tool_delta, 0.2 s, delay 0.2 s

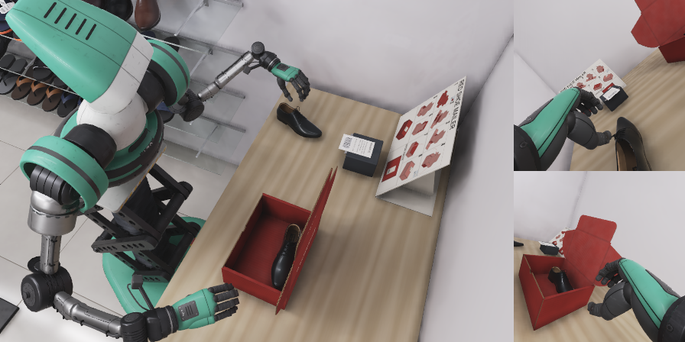R -79 978 361, 47 77 43, 81 -57 15, 45, tips 14 17 125, 21 77 125, 4 77 126, -13 77 122, -27 79 109. L 154 1037 1129, 42 83 -37, -64 56 53, 45, tips 15 -17 125, 21 -77 125, 4 -76 126, -12 -77 122, -27 -79 109. Base. Camera 1952, 1 80 60, 100 -1 0

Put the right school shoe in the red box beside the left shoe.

R500500500t500500500i500500500r500500500l500500500 L500503512499500499500t500500500i500500500m500500500r500500500l500500500 B500500500
